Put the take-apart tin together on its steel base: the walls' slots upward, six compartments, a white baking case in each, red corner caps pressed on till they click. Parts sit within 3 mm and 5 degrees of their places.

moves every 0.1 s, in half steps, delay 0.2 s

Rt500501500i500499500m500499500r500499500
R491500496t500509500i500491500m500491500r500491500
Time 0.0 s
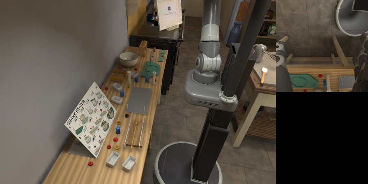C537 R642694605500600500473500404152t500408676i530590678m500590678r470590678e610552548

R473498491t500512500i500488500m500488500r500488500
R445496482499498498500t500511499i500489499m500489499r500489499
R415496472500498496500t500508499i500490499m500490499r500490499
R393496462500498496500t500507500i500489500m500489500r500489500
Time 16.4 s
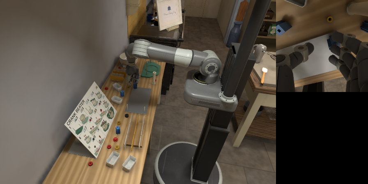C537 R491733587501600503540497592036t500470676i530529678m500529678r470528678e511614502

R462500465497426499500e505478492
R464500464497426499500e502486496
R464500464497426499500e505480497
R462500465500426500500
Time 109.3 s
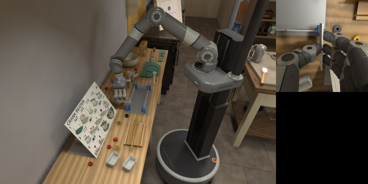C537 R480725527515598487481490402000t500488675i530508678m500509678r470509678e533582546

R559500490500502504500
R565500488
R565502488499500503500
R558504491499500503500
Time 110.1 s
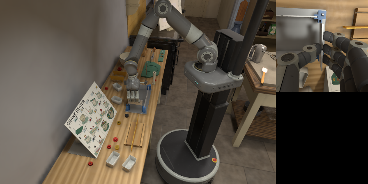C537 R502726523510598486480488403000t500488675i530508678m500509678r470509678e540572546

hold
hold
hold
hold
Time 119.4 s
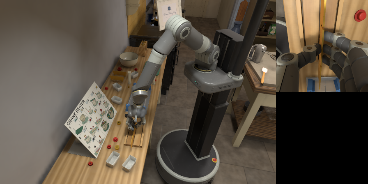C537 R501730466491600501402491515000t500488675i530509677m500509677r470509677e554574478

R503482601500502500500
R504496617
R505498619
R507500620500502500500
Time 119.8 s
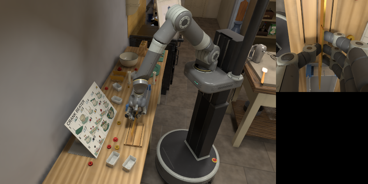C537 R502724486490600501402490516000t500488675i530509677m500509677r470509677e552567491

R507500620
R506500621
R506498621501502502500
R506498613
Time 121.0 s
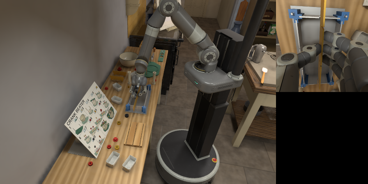C537 R505725537490599502402490518000t500488675i530509677m500509677r470509677e546563529

R503500517
R506500536501500502500
R511500557
R515500571501500502500
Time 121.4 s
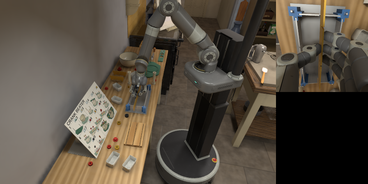C537 R506725541489599503402489518000t500488675i530509677m500509677r470509677e546563532

R515500571501500502500
R512502563501500502500
R508510540
R502516515
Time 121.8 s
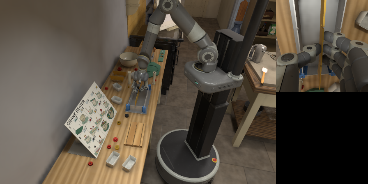C537 R509725556488599503402488518000t500488675i530509677m500509677r470509677e548563543

R499512503
R500502500503500501500
hold
hold
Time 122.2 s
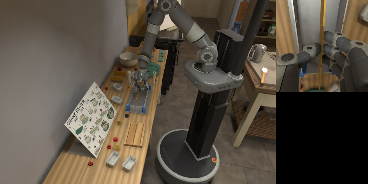C537 R509727558488599504402488518000t500488675i530509677m500509677r470509677e547565545

R498502501
R498504501499500498500
R500506500
R500508500
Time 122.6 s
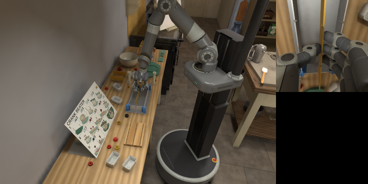C537 R509728558488599504402488518000t500488675i530509677m500509677r470509677e546565545

R500510500
R500510500
R502512499
R502516499
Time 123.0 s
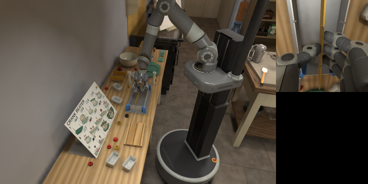C537 R509730558489599504402488518000t500488675i530509677m500509677r470509677e545567546

R500516500
R500514500
R500510500
R500508500
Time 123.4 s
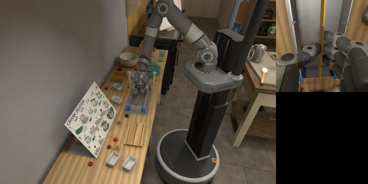C537 R509733558489599504402488518000t500488675i530509677m500509677r470509677e542570547

R500506500
R500506500
R499504498
R500500496
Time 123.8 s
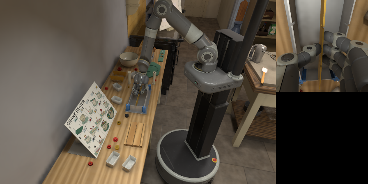C537 R509735558489599504402488518000t500488675i530509677m500509677r470509677e541571547

R501500497498500501500
R501502502
R502504503496500500500
R501506502
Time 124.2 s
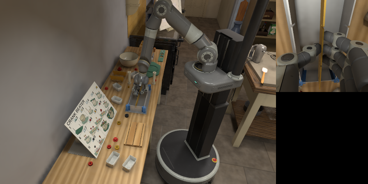C537 R509736557488599503402488518000t500488675i530509677m500509677r470509677e541572548

R500508500
R499508498
R500504500
hold
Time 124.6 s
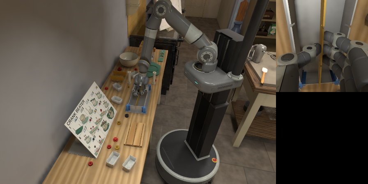C537 R509738557488599501402488518000t500488675i530509677m500509677r470509677e541573551

hold
hold
R500506500
R500514500
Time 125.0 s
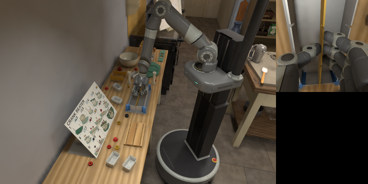C537 R509738558488599501402488518000t500488675i530509677m500509677r470509677e541573551

R500518500
R500518500t500515494i500492497m500492497r500492497
R500510500t500505498i500497499m500497499r500497499
Rt500499500i500501500m500501500r500501500
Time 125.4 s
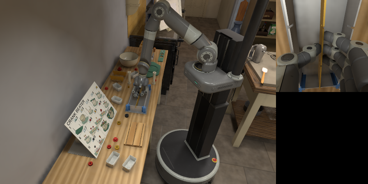C537 R509741558488599501402488518000t500488675i530509677m500509677r470509677e539576552

Rt500498500i500502500m500502500r500502500
Rt500497500i500503500m500503500r500503500
Rt500496500i500504500m500504500r500504500
hold
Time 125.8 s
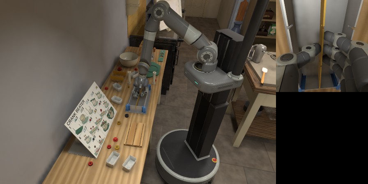C537 R509742558488599502402488518002t500486675i530511678m500511678r470511678e539577552

Ri500504500m500504500r500504500
Rt500498500i500503500m500503500r500503500
Rr500503500
hold
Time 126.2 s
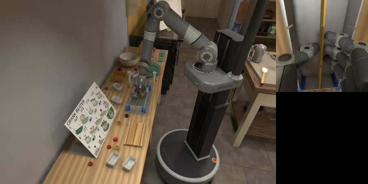C537 R509742558488599501402488518009t500483675i530515678m500515678r470515678e539577552

Rt500499500i500501500m500501500
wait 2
R500484500
R500464500
R499438503
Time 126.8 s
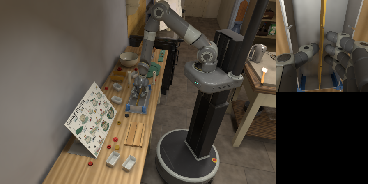C537 R509741558488599501402488518012t500481675i530517678m500517678r470517678e539576552

R498420508500496500500
R482424528500482500500
R463446551499466498500
R444472577499450498500
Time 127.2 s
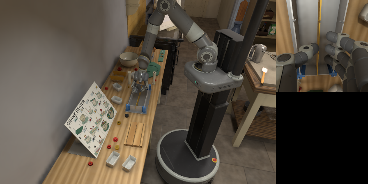C537 R507725560487599501402487512012t500481675i530517678m500517678r470517678e549564551

R432492596501438497500
R429500602501434497500
R428500600500434500500
R427500599500434500500
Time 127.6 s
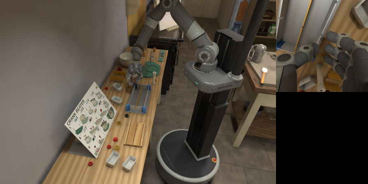C537 R493722579490599496406490468012t500481675i530517678m500517678r470517678e552570568

R428500598500434500500
R430500597501434502500
R431500594503438501500
R437502585503444501500
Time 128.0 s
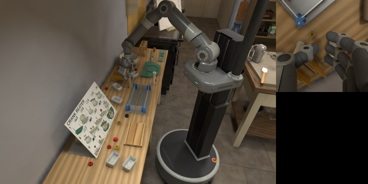C537 R478722601494599492433490426012t500481675i530517678m500517678r470517678e551586585

R443502575501448502500
R448510569502454503500
R457532557504462502500
R468550540503472501500
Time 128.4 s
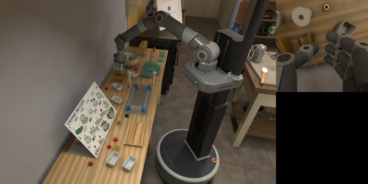C537 R465723619497599490467490406012t500481675i530517678m500517678r470517678e546606590

R482548520503486501500
R493534504502496503500
R500516500
hold
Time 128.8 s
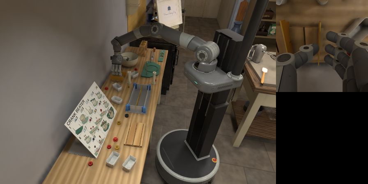C537 R461732624498600491480491402012t500481675i530517678m500517678r470517678e542621590

hold
R497508499
R498518501
R500528500500502500500
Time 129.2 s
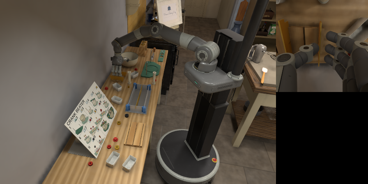C537 R461734624498600491480491402012t500481675i530517678m500517678r470517678e542621590

R498532501
R498528501
R500522500
R501510502
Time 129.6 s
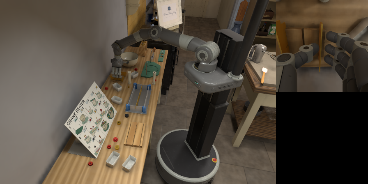C537 R461740624498600491479491403012t500481675i530517678m500517678r470517678e541627590

hold
hold
Rt500503500i500496500m500497500r500496500
Rm500496500
Rt500504500i500496500r500496500
